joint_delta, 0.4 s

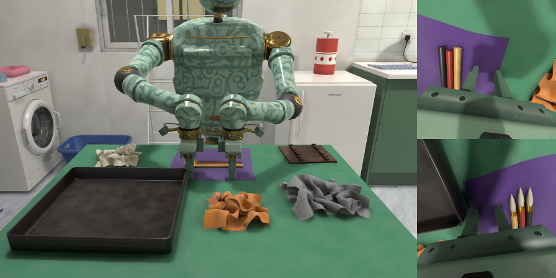R joints 83 16 -91 75 106 -98 -1, 540 -69 13, 0 -1 -100, -100 -2 0, 34. L joints 60 9 -53 76 90 -129 6, 537 65 13, 0 0 -100, 100 3 0, 35. Torso joints 283. Base. Camera 1461 57 479, -93 -7 -36, -7 100 -1

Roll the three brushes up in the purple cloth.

R499499500497504499498498 L501499499498503498501497 B500500500
